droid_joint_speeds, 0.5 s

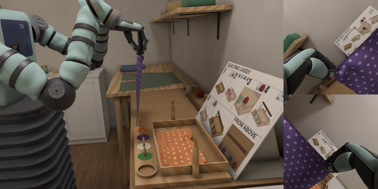R joints 50 12 -17 116 59 -135 79, 512 -80 354, 26 3 -97, 96 12 26, 0, tips 12 32 106, 18 44 106, 3 43 107. L joints 51 23 -21 119 65 -140 96, 510 123 352, 26 1 -97, -96 -4 -26, 0, tips 13 -33 105, 18 -43 106, 4 -40 105. Torso joints 332. Base. Camera 493 -830 424, 2 96 -29, 100 -4 -7

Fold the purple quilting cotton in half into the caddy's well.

[0.01, -0.01, -0.01, 0.00, -0.01, -0.02, 0.01, 1.00, 0.000, 0.000, 0.000, 0.000, 0.000, 0.000, 0.000, 0.000, 0.000, -0.01, 0.01, 0.01, 0.02, 0.01, 0.00, -0.01, 1.00, 0.000, 0.000, 0.000, 0.000, 0.000, 0.000, 0.000, 0.000, 0.000, 0.000, 0.063, -0.243, 0.008]
